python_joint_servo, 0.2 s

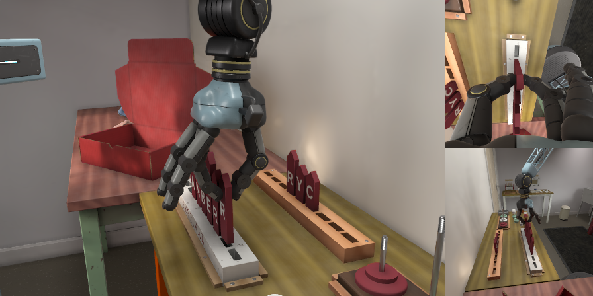R joints 9 54 45 113 -59 45 -157, 595 252 135, -5 -6 -100, -63 -77 8, 5, tips 0 -16 175, 30 96 176, 0 12 178, -30 95 177. Torso joints 661. Base. Camera 933 -273 385, -52 80 -28, 84 54 -3
arm.servo_j([0.152, 0.945, 0.785, 1.967, -1.028, 0.785, -2.736])
arm.gripper.move(0.005)
arm.move_thumb(0.000, -0.016, 0.175)
arm.move_index(0.030, 0.096, 0.176)
arm.move_middle(0.000, 0.012, 0.178)
arm.move_ring(-0.030, 0.095, 0.177)
torso.move(0.661)
base.move(0.000, 0.000, 0.000)

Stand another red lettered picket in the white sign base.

arm.servo_j([0.151, 0.945, 0.783, 1.971, -1.031, 0.782, -2.733])
arm.gripper.move(0.000)
arm.move_thumb(0.000, 0.010, 0.161)
arm.move_middle(0.000, -0.029, 0.152)
